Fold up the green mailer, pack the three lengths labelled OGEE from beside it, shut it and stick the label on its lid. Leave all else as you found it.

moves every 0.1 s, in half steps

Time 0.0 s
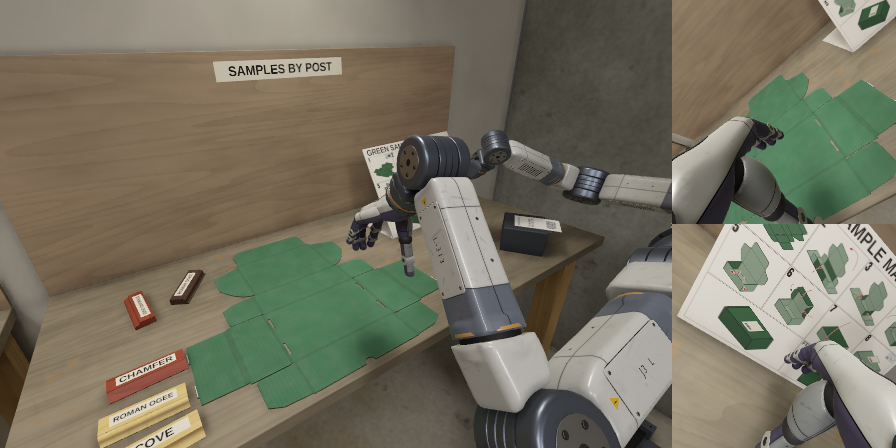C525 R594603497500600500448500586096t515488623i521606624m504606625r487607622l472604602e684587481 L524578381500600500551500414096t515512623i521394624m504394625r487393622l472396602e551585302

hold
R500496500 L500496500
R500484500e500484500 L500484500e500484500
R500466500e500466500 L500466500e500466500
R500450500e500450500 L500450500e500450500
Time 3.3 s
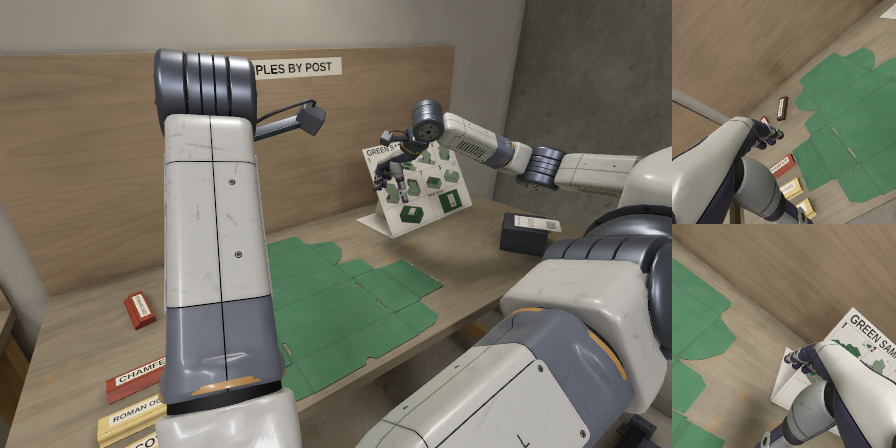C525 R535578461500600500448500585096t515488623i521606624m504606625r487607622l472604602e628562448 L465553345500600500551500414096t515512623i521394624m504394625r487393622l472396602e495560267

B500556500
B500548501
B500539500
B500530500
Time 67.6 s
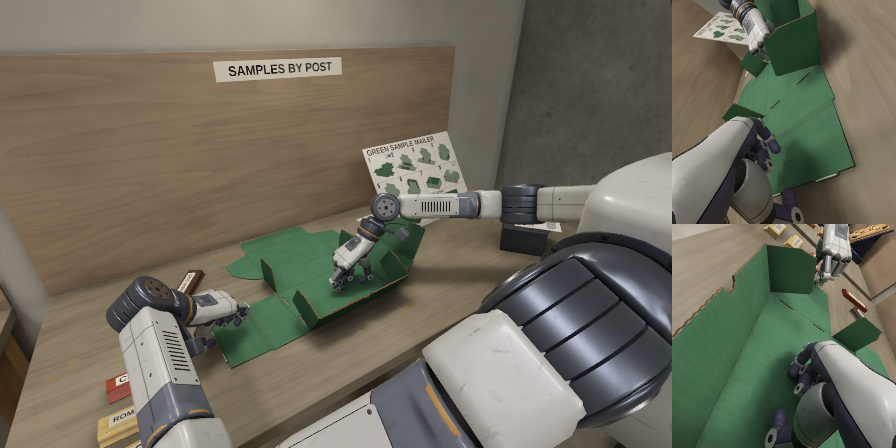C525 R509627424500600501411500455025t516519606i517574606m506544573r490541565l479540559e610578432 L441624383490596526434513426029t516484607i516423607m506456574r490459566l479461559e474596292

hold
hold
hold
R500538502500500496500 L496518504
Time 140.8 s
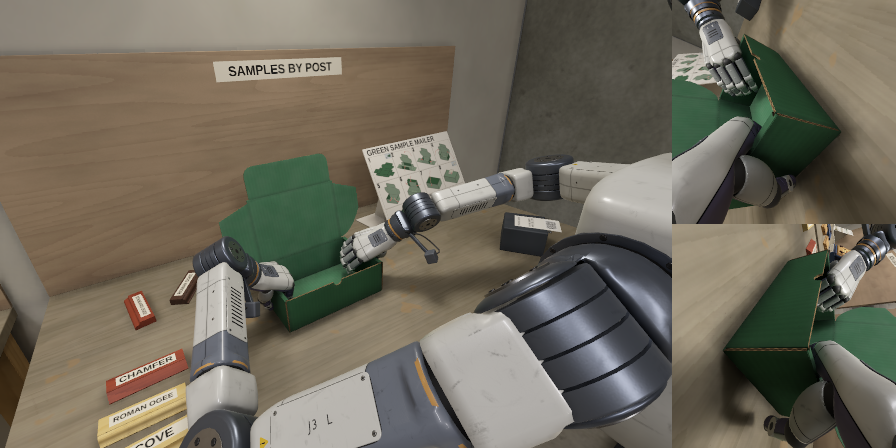C525 R515617438471580552412498453052t515512624i521581625m504578625r488578622l472583610e628564441 L464622404480593532415500447004t513464624i520445624m504444624r487444622l472444609e472595304

R507402510478506503500l501504499
R517404519476506504500i500501500
R537422540476506504500
R556446555476504504500
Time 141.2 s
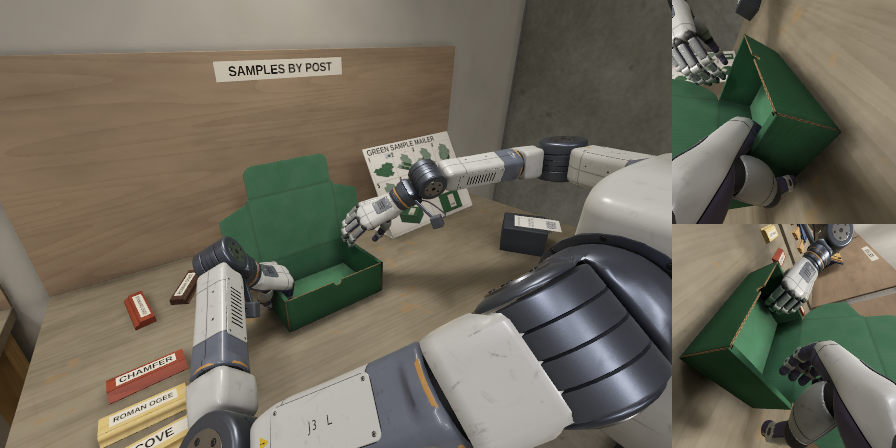C525 R519599440470586541410489457060t515509624i521584625m504584625r488585622l473587609e634554443 L464622404480593532415500447004t513463624i520445624m504444624r487444622l472444609e472595304

R569464568476504504500
R573470573476506504500
R573476575478506503500
R571476574478506503500e570502493
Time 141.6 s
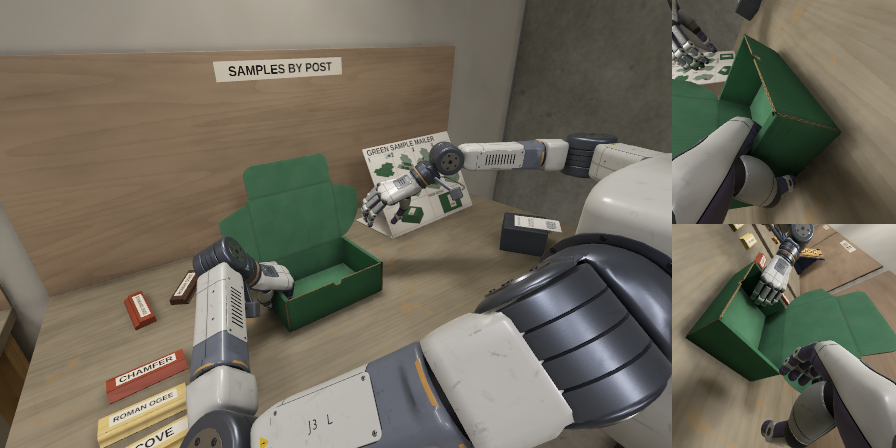C525 R533592452468590530409481462060t515509624i521584625m504584625r488585622l473587609e650553443 L464622404480593532415500447004t513463624i520445624m504444624r487444622l472444609e472595304

R560480564482504503500
R545486549486502501500
R524496529492500501500
hold
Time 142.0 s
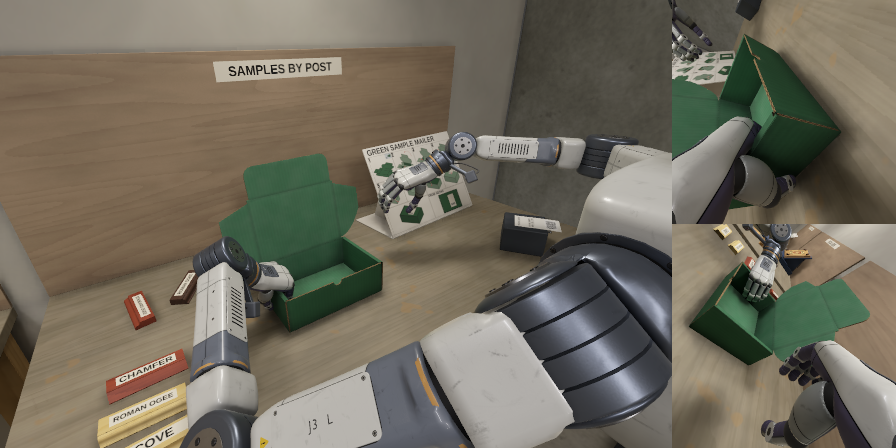C525 R543589461467592522409475466060t515509624i521584625m504584625r488585622l473587609e658554441 L464622404480593532415500447004t513464624i520445624m504444624r487444622l472444609e472595304

hold
hold
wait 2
R494506504
R494508506
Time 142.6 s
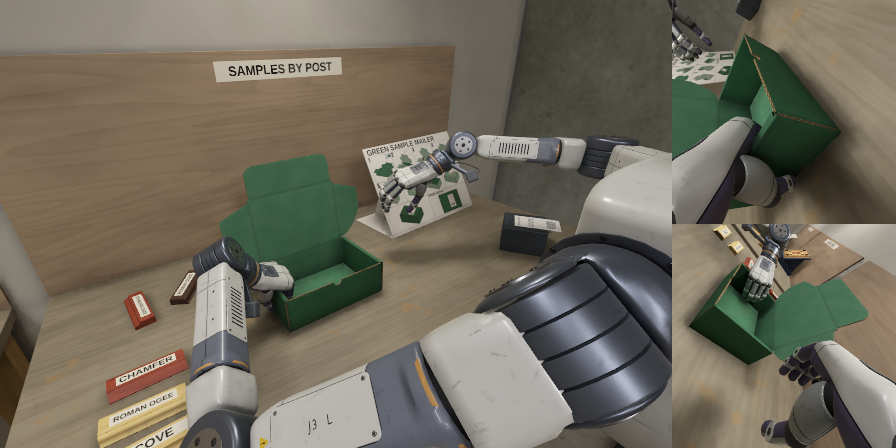C525 R543589461467592521409475466060t515509624i521584625m504584625r488585622l473587609e659554441 L464622404480593532415500447004t513463624i520445624m504444624r487444622l472444609e472595304

hold
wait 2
Ri500501500
Rt500497501i500504501m500501501r500499500
Rt500491501i500508501m500507501r500484495l501493501
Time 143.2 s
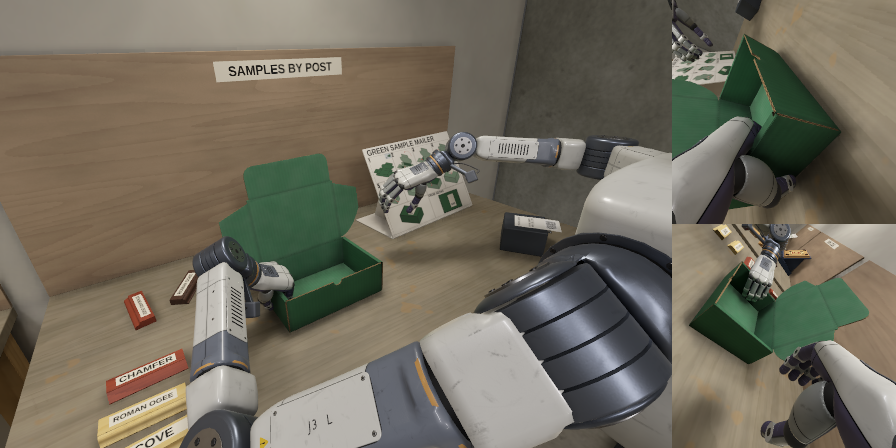C525 R543589461467592521409475466064t515507625i522587626m504585626r488584622l473586609e658555441 L464622404480593532415500447004t513463624i520445624m504444624r487444622l472444609e472595304

Rt500484500i501515500m501514501r501462478l504469495
Rt500483498i502514499m502518499r502461459l506453473
Rt500488498m502514499r502476457l505464455
Ri501506498m501508499r501492472l502486462
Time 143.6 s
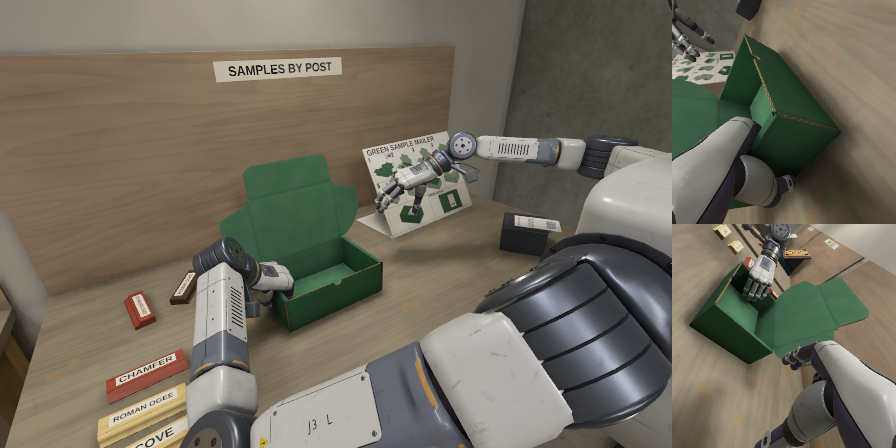C525 R543589461467592521409475466096t515489623i523602625m506605625r490540576l479537573e658555441 L464622404480593532415500447004t513463624i520445624m504444624r487444622l472444609e472595304

Rr501499489l500501481
Rl500501495
Rr500500498l501500498
Rr500500496l500500497
Rl500500498
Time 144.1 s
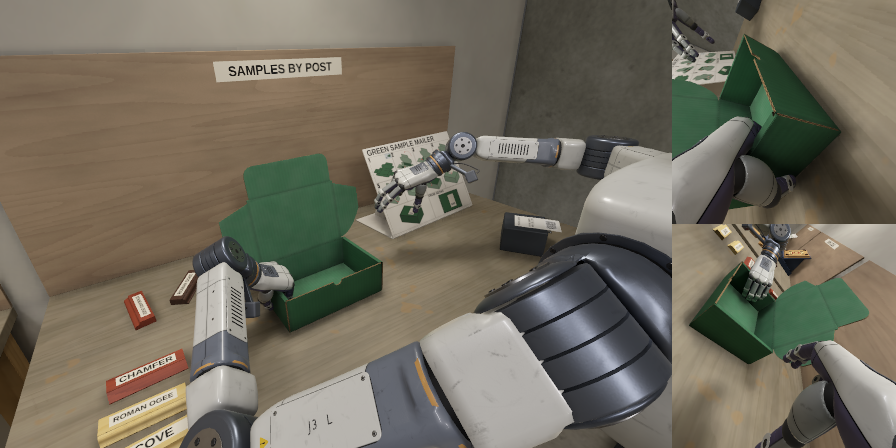C525 R543589461467592521409475466096t515488623i524605624m506606625r490540568l479539561e658555441 L464622404480593532415500447004t513463624i520445624m504444624r487444622l472444609e472595304

Rr500500498l500500498
hold
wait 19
R491508521502504504500
R484512537505508510500
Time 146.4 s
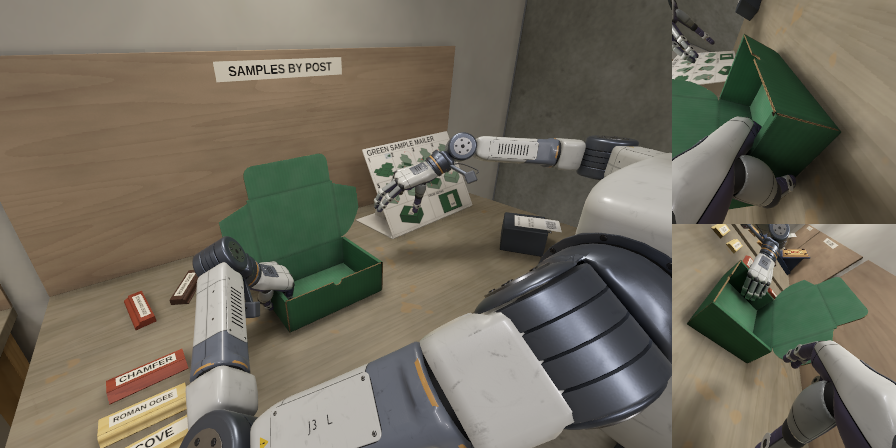C525 R543589463466591523409474467096t515488623i524605624m506606625r490540566l479539560e658555441 L464622404480593532415500447004t513463624i520445624m504444624r487444622l472444609e472595304

R472518556507510514500
R458518563509510515500
R440520558509508515500
R424520541509506511500e436516506
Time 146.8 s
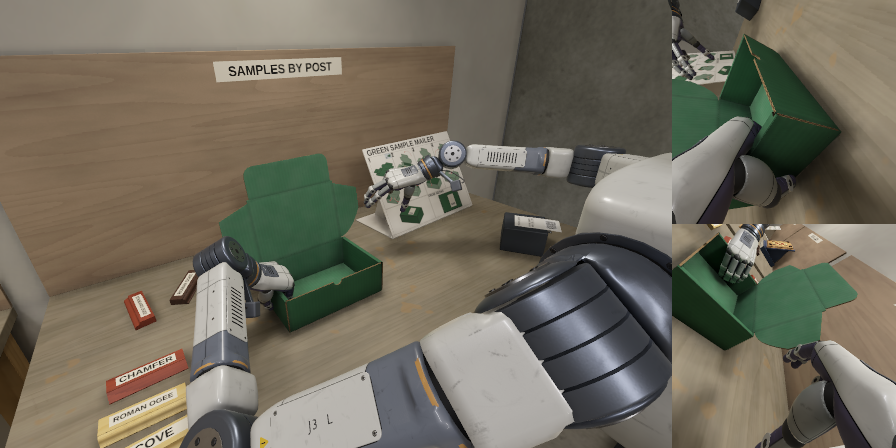C525 R535592473458586530410467471096t515488623i524605624m506606625r490540566l479539560e654560442 L464622404480593532415500447004t513464624i520445624m504444624r487444622l472444609e472595304

R416518507e434504504
R421512481502500502500e436494504
R457504457500496500500
R496500442498492498500
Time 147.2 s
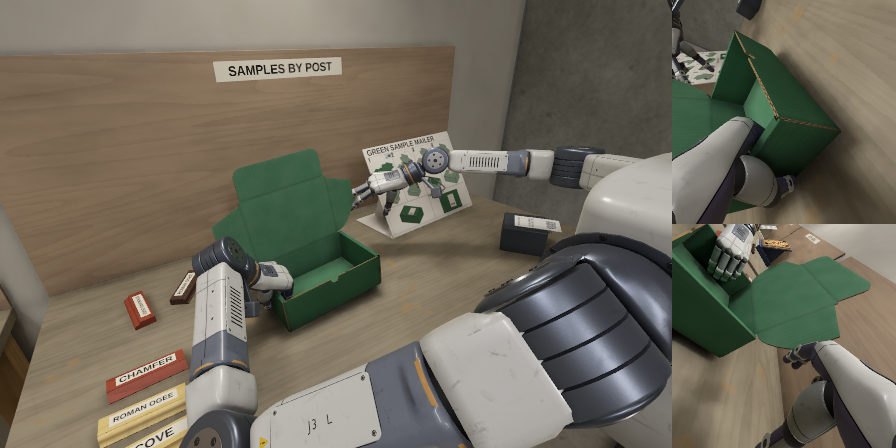C525 R524593470456585531411465470096t515488623i523605624m505606625r490540566l479539560e643560443 L464622404481593532415500447004t513464624i520445623m504445624r487446621l472445609e472595304

R516496437490486495500 L498528504
R510494435479482489500m502501500
R492492434473488488500
R477494429471500486500e478472503
